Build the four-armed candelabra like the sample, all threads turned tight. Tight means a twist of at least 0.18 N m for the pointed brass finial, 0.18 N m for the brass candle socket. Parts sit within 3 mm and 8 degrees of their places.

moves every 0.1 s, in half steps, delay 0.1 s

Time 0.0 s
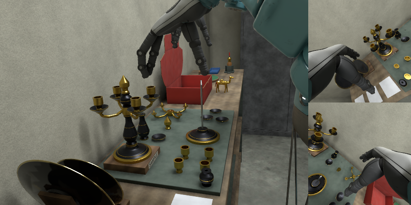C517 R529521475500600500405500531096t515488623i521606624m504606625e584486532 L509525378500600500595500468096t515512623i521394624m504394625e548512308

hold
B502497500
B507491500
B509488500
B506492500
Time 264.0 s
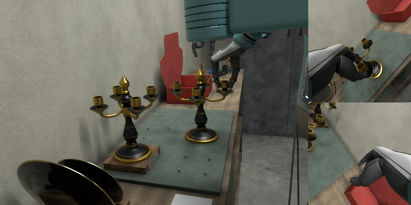C517 R547537527500600500400500499028t515517624i515576625m506544574e639489555 L550552450499600501584501446011t515473624i515437626m506455563e526501380

L501500502499600498500m500500501e494490406
L501500502502602499500t500494499
L501502504502596499500t500493498i502510497
L503502503500590500500t500492498i502511497e503474469
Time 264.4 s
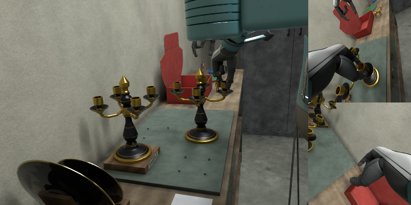C517 R547537527500600500400500499028t515517624i515576625m506544574e639489555 L550552451500600500530500405011t516472624i515437626m506456563e525499363

L503500501500586500500t500491497i502512496
L501500504502584499500t501490497i502514496m500499499
L501500504502584499500t501488497i502515495
L503500501500592500500
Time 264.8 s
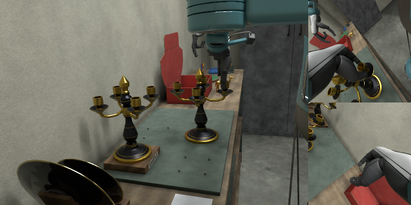C517 R547537527500600500400500499028t515517624i515576625m506544574e639489556 L550552452500600500461500408011t516473624i515438626m506455563e525497360

L504500500498600501500t500487497
L504500500500604500500
L504500500500606500500
L504500500500606500500
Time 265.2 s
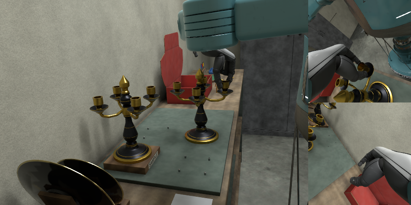C517 R547537527500600500400500499028t515517624i515576625m506544574e639489556 L551552452500600500409500458011t516472624i515438626m506455563e526505375

L504500499500594500500
L502498499500556500500
L502498499500520500500
hold
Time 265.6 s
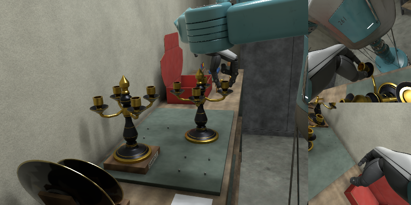C517 R547537527500600500400500499028t515517624i515576625m506544574e638489556 L552552452501600500400501501011t516472624i515438625m506455563e528506386

hold
L499500496499500503500t500491498i502510498e499490496
L497498493499492503500t500497499i500503499e496490484
L497500493501452502500t500501500i500499500e489496450
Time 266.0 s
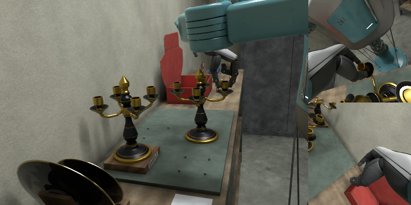C517 R547537527500600500400500499028t515517624i515576625m506544574e639489555 L551552452500600500400500500012t515473624i515437626m506455563e528505385

L498500494500412500500t501502500e485498416
L498500494500390500500t501502500i500499500
L497500499500388500500t501503500i500499499
L498498501502396499500t500503500i500498499e498462423
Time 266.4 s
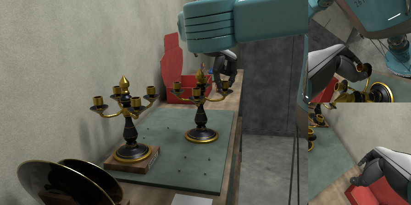C517 R547537527500600500400500499028t515517624i515576625m506544574e639489555 L551552451499600499418499442016t515475624i515434626m506455563e525504372

L500500500502408499500t500501500i500498499e501444442
L501500497502414499500
L502500499502420499500e504452483
L500498500502424499500i500499500m500501502
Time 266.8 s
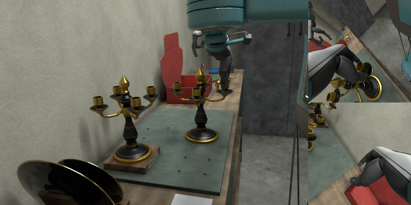C517 R547537527500600500400500499028t515517624i515576625m506544574e639489555 L551553451499600499472499404018t515477624i515432625m506455563e525495360

L501498502501422497500m500501503
L501500502500414500500m500501505
L501500502500406500500m500501505e495506549
L499498503502398499500m500500502
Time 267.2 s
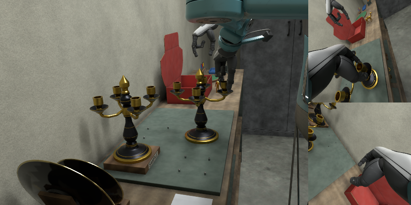C517 R547537527500600500400500499028t515517624i515576625m506544574e638489555 L551553451500600499531499405018t515477624i515431625m506456567e526492362

L499498503503390501500m500500502
L500498500501386502500m500500502e513506613
L500500500500386500500e526494617
L501500502498386501500m500500502e538464616
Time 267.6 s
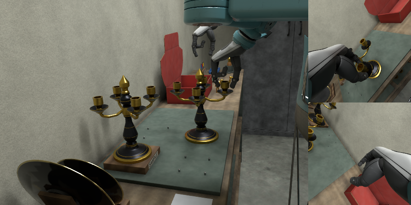C517 R547537527500600500400500499028t515517624i515576625m506544574e638489555 L551552451500600501594500465018t515477624i515430625m506457570e528493386

L500502500498386501500m500500502e542472604
L500500500498386501500m500500502
L500500500500392500500m500500502e527522560
L500500500500428500500m500500502e517506534
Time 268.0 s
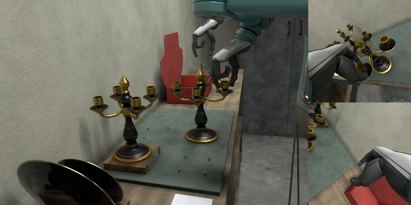C517 R547537527500600500400500499028t515517624i515576625m506544574e638489555 L551552451500600500593500536018t515477624i515430625m506457572e534491401

L502500499500472500500m500500502
hold
L500500500500500500500
hold
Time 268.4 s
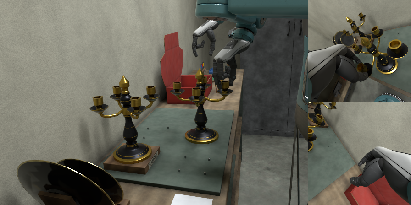C517 R547537527500600500400500499028t515517624i515576625m506544574e638489555 L551552451500600500583500556018t515477624i515430625m506457574e536492405

Lt500498500i500501500
Lt500495500i500504500
L500500500500502500500
Lt500496500i500504500
L500500500500506500500t500501500i500501500
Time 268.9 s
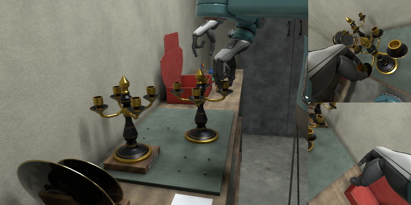C517 R547537527500600500400500499028t515517624i515576625m506544574e639489556 L551552451500600500583500555013t515473624i515433625m506457574e536492405

L500500500500542500500t500497499i501504499
L500502500500586500500t500491498i501508498m500500498e480488459
L499500498500608500500t501487497i502512497m500500497e468494433
L499500498500612500500m500500497
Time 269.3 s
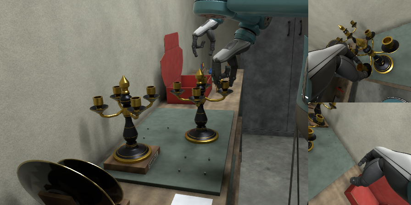C517 R547537527500600500400500499028t515517624i515576625m506544574e639489555 L551552451500600500599500517010t516471624i515435625m506457573e532490397

L499500498500612500500i501512497m500500497
L500500500500614500500m500500497e474484392
L500500500499614498500m500500497
L501500497499612498500t499488497i502511497m500500497e490490390
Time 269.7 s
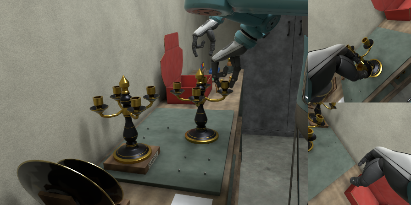C517 R547537527500600500400500499028t515517624i515576625m506544574e639489555 L551552451500600500579500439010t516471624i515435625m507457569e527487376

L499500498500606500500
L499500498499600498500t499489497m500500497
L500500500501590497500
L500500500501578497500
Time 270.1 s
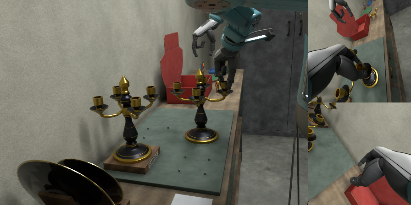C517 R547537527500600500400500499028t515517624i515576625m506544574e639488555 L551552451499600499514499401009t516470624i515434625m507457565e527484362

L498500501501570497500i502513496m500499498
L497500503500568500500e493534498
L499500503500574500500e488584507
L498500501500582500500e490604519
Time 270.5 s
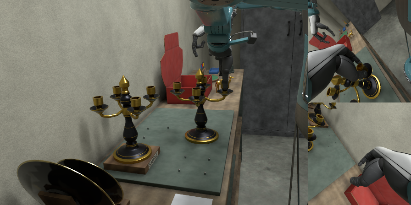C517 R547537527500600500400500499028t515517624i515576625m506544574e639489555 L551552451500600500463499407010t516471624i515435625m507456563e526491361

L500500500500592500500
L500500500500604500500
L500500500500612500500
L500500500500614500500
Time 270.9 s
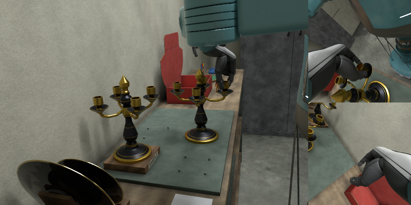C517 R547537527500600500400500499028t515517624i515576625m506544574e639489555 L551552451500600500412500452010t516471624i515435625m507456563e526504374

L501498502500590500500e515502582
L501498502498546501500
Li501511497m500499500
hold
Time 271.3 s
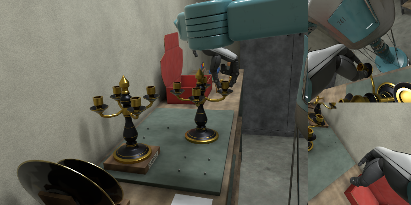C517 R547537527500600500400500499028t515517624i515576625m506544574e638489555 L551552451501600500400501502011t516471624i515436625m507456563e528504385

hold
Lt499494499i501506499
L500500500500492500500t500501500i500501500m500501500
L500500500500454500500i500499500
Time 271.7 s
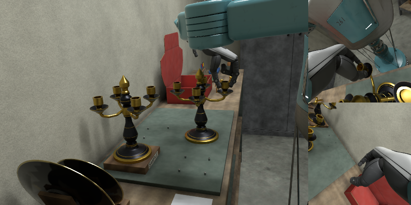C517 R547537527500600500400500499028t515517624i515576625m506544574e639489555 L551552451500600500400500502011t516471624i515435625m507455563e528504385

L500502500500412500500t500501500i500498500e485494418
L499502498500390500500t500501500i500498500
L499500498500388500500t500501500i500498500
L500498500502398499500e499460430
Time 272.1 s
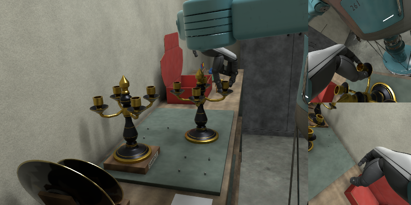C517 R547537527500600500400500499028t515517624i515576625m506544574e639489555 L551553451500600499419499442014t516474624i515433625m507456563e525502367

L500500500502410499500t500502500m500500501
L500500500500416500500m500500504e504440466
L502498499500422500500m500500506e506442487
L502498499501426497500t499501500i500499500m500501507
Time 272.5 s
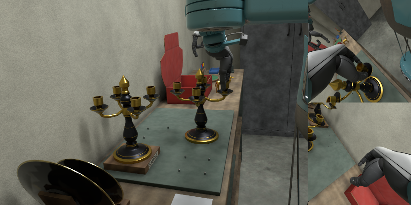C517 R547537527500600500400500499028t515517624i515576625m506544574e639489555 L551553451499600499471499404016t516475624i515432625m507456565e526490360

L500502500501424497500
L498502501500416500500m500500505e499498526
L499498503500408500500m500500502
L500496504500398500500m500500502
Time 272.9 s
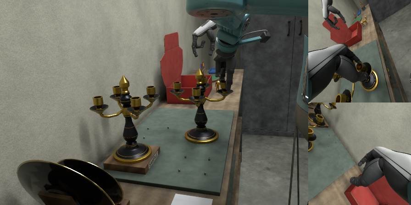C517 R547537527500600500400500499028t515517624i515576625m506544574e639488555 L551553451500600499529499404017t515476624i515430625m507457572e526489364

L499500503500390500500m499500502e503510597
L498500501501386502500
L500500500501386502500e524510617
L503500501498386501500e536478615
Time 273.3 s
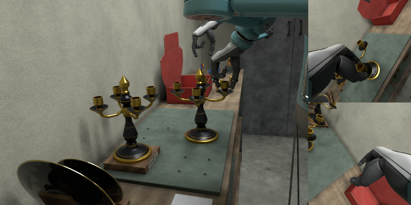C517 R547537527500600500400500499028t515517624i515576625m506544574e638489555 L551552451501600501588500453017t515476624i515430625m506457574e528492386

L500500500498386501500e539476601
L498498501498386501500
L500500500500390500500e529526564
L502500499498424501500
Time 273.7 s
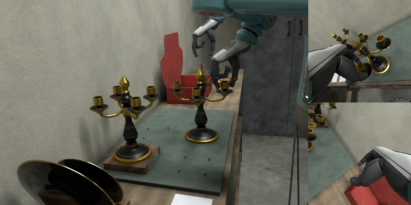C517 R547537527500600500400500499028t515517624i515576625m506544574e638489555 L551552451500600501597500524017t515476624i515430625m506457574e534490400

L502500499498468501500
L500500500500494500500
hold
Lt500498500i500501500
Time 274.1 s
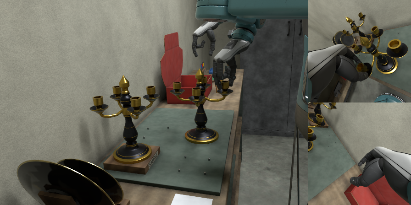C517 R547537527500600500400500499028t515517624i515576625m506544574e638489555 L551552451500600500583500556017t515476624i515430625m506457574e536492405

Lt500495500i500505500
Lt500495500
L500502500500502500500t500495500i500505500
L500502500500504500500t500499500i500501500
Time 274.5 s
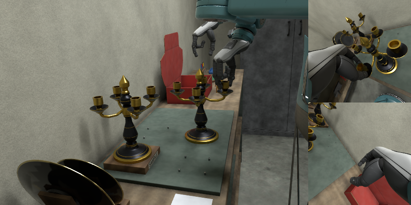C517 R547537527500600500400500499028t515517624i515576625m506544574e639489555 L551552451500600500584500555012t515472625i515434626m506457574e536492405

L500500500500538500500t500495499i500505499m500499499e494480485
L500500500500582500500t500490497i501510497m500500497e480480459
L499500498500606500500t501487496i502513496e469496437
L499500498500612500500i502513496m500500497
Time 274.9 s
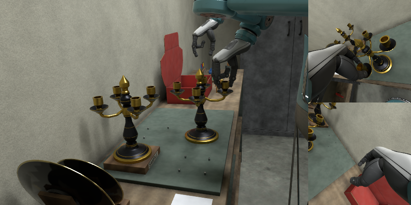C517 R547537527500600500400500499028t515517624i515576625m506544574e639489555 L551553451500600500600500509010t516471624i515435625m506457572e532490398

L500500500500614500500t500487496i502513496m500500497
L500500500500614500500m500500497e472484393
L499500498501612497500m500500497
L499498498501612497500e488490387
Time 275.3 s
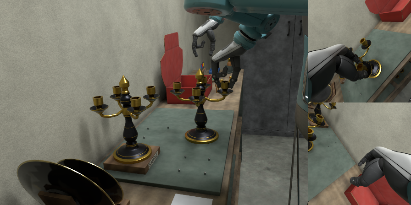C517 R547537527500600500400500499028t515517624i515576625m506544574e639489555 L551553451500600500580500440010t516471624i515435625m506457569e528488383

L500500500500608500500m500500497
L500500500500600500500
L499500498501590497500m500500497
L499500498501580497500
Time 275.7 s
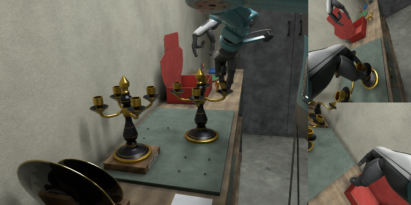C517 R547537527500600500400500499028t515517624i515576625m506544574e639489555 L551553451500600499509499400009t516470624i515435625m506457565e526485361

L498498501499572498500
L499498503500568500500t500488497m500499499e495528504
L499498503500574500500e489576504
L498498501502582499500e490602519
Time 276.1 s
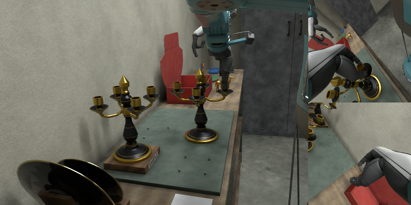C517 R547537527500600500400500499028t515517624i515576625m506544574e639489555 L551553451500600499458499409010t516471624i515435625m506456563e526491361

L500500500500590500500
L500500500500602500500
L500498500500612500500
L500498500500614500500
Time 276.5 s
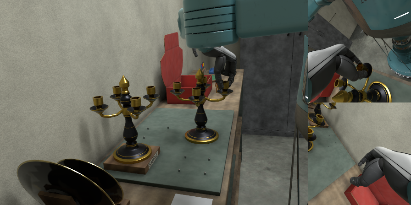C517 R547537527500600500400500499028t515517624i515576625m506544574e638489555 L551553451500600500408500460010t516471624i515435625m506456563e526504374

L501498502500594500500e517502588
L501498502500550500500
hold
L500500500499502503500
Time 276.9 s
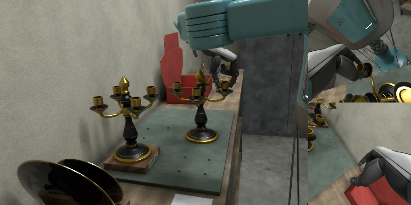C517 R547537527500600500400500499028t515517624i515576625m506544574e638489555 L551553451501600500400501502010t516471624i515435625m506456563e528505385

hold
Lt499493498i501507498
Lt500499500i500501500
L500500500500478500500t500501500i500499500
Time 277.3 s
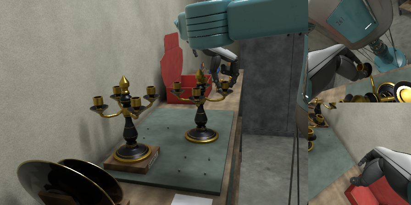C517 R547537527500600500400500499028t515517624i515576625m506544574e639489555 L551553451500600500400500502011t516471624i515435625m506456563e528504385

L500500500500434500500t500502500i500499500
L500500500500400500500t500502500i500498500e484492410
L499500498500388500500t500502500i500498500
L499500498500392500500i500498500
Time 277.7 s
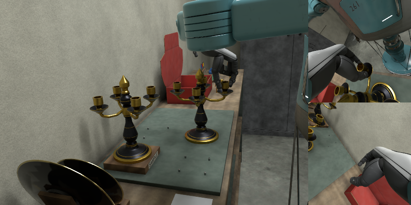C517 R547537527500600500400500499028t515517624i515576625m506544574e639489555 L551553451500600499418499443015t516474625i515432625m506456563e525503370

L500500500502404499500t500502500i500499500m500501503e500450434
L500500500502412499500m500501505
L500498500500418500500m500500506
L502498499499424498500t499500500i500499500m500500505e505450492
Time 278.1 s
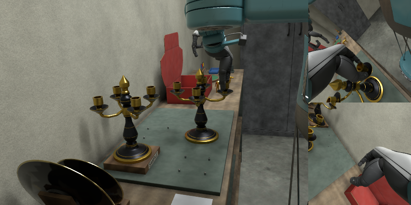C517 R547537527500600500400500499028t515517624i515576625m506544574e639489555 L551553451499600499463499407017t516476624i515431625m506457567e525495361

L502500499499426498500m500500505
L502502499500422500500m500501503
L499500503502412499500m500500502
L499498503502404499500m500499502
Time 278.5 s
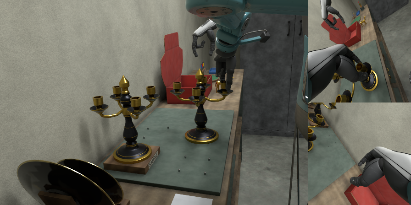C517 R547537527500600500400500499028t515517624i515576625m506544574e639489555 L551553450500600499519499402017t515476624i515430625m506457572e526488361

L499498503501396502500m500499502e499506580
L499498503501388502500
L499500503501386502500e516508614
L500500500500386500500e526500612
